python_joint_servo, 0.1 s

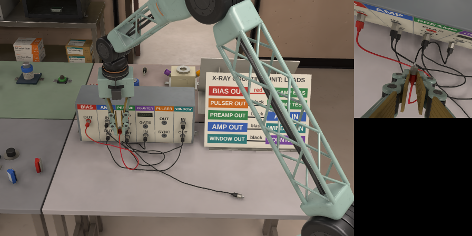R joints 40 37 93 -2 49 44, 660 -531 151, 1 -3 -100, -99 -14 0, 13. Torso joints 33. Camera 428 694 1087, 1 -81 -58, -100 -3 2
arm.servo_j([0.692, 0.639, 1.626, -0.027, 0.847, 0.759])
arm.gripper.move(0.013)
torso.move(0.033)

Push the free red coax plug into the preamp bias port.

arm.servo_j([0.727, 0.666, 1.584, -0.048, 0.856, 0.843])
arm.gripper.move(0.000)
